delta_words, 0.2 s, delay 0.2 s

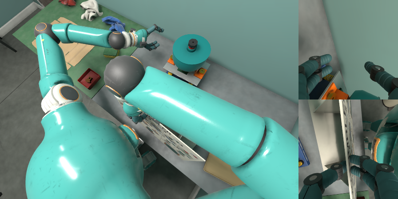R -64 438 113, 0 100 -1, -68 -1 -73, 0, tips 0 -6 144, 12 9 145, -12 10 146. L -10 560 541, 76 47 45, 39 -88 25, 59, tips 0 39 145, 12 -38 147, -12 -37 147. Base. Camera 728, -10 94 33, 99 10 0

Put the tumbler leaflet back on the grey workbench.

R right 34 down 17 away 36 tipaway 0t500511494i500493498m500489495 L right 0 open 1t500500500i500499500m500500500 B500500500
